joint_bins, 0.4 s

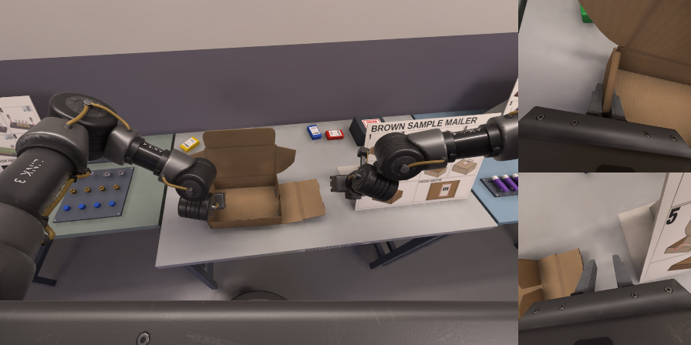R joints 88 41 -123 122 -48 -49 -23, 502 -262 94, 53 2 -85, 4 -100 0, 30. L joints 80 16 -125 113 -65 -55 13, 477 160 31, 53 3 -85, 7 -100 0, 9. Torso joints 852. Base. Head 0 54. Camera 122 -1 688, 58 0 -81, 0 -100 0

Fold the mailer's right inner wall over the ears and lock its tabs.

104 128 125 101 172 127 80 139 128 129 128 128 129 128 127 18 128 128 128 128 128 128
